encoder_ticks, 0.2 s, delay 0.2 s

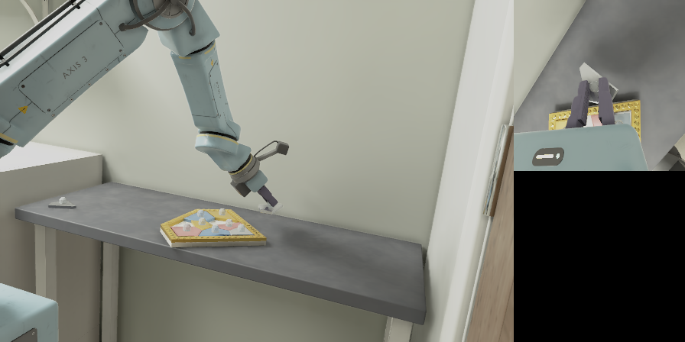R joints 47 39 30 110 -123 36 -70, 589 -306 82, 50 -50 -71, -72 -70 -1, 14. Torso joints 424. Camera -265 -555 329, 93 31 -20, 34 -94 9
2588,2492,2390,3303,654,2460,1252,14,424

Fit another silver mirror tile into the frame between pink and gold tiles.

2471,2473,2367,3331,774,2657,1291,0,424
